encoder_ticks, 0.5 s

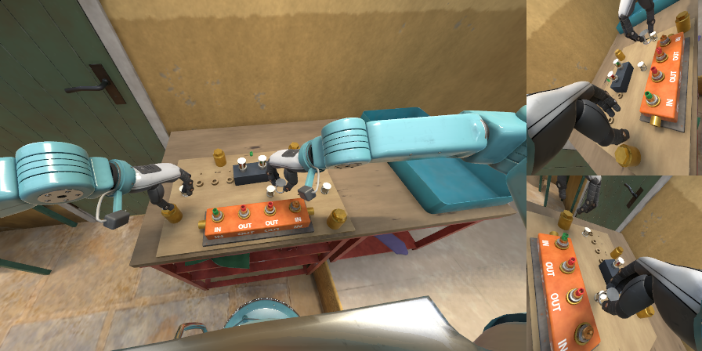R joints 95 47 -94 132 52 -64 57, 431 -94 152, 0 0 -100, 81 59 0, 18, tips 14 29 124, 23 63 125, 6 62 125. L joints 91 65 -90 135 61 -57 38, 421 172 154, 0 0 -100, -78 63 0, 37, tips 15 -20 125, 24 -73 126, 6 -73 126. Torso joints 267. Base. Head -8 51. Camera 159 -10 536, 62 -8 -78, -13 -99 0
3128,2584,978,3549,2644,1320,2698,18,14,29,124,23,63,125,6,62,125,3088,2790,1026,3589,2739,1403,2485,37,15,-20,125,24,-73,126,6,-73,126,267,0,0,2048,1962,2630

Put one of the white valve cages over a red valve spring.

3130,2542,966,3575,2653,1348,2659,4,14,36,122,23,59,124,6,59,125,3087,2828,1030,3579,2752,1413,2468,37,15,-20,124,24,-73,126,6,-73,126,266,0,0,2048,1963,2629
